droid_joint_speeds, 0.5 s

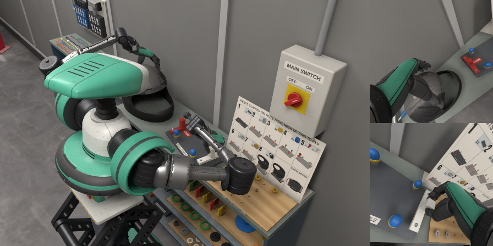R joints 82 39 -91 117 37 -86 94, 484 -71 91, 0 2 -100, 98 -21 0, 19, tips 15 29 124, 24 62 126, 7 63 125, -10 42 56, -22 42 51. L joints 93 91 -65 115 89 -73 15, 464 379 311, -1 1 -100, -99 16 1, 96, tips 15 12 123, 21 -106 124, 4 -106 125, -13 -107 122, -28 -104 102. Torso joints 232. Base. Camera -300 -809 1095, 50 60 -62, 76 -65 0

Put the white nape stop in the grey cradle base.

[-0.03, 0.00, -0.02, -0.01, -0.03, 0.02, 0.01, 0.96, 0.000, 0.000, 0.000, 0.000, 0.000, 0.000, 0.000, 0.000, 0.000, 0.000, 0.000, 0.000, 0.000, 0.000, 0.000, 0.00, 0.00, 0.00, 0.00, 0.00, 0.00, 0.00, 0.00, 0.000, 0.000, 0.000, 0.000, 0.000, 0.000, 0.000, 0.000, 0.000, 0.000, 0.000, 0.000, 0.000, 0.000, 0.000, 0.000, 0.000, 0.000, 0.000]
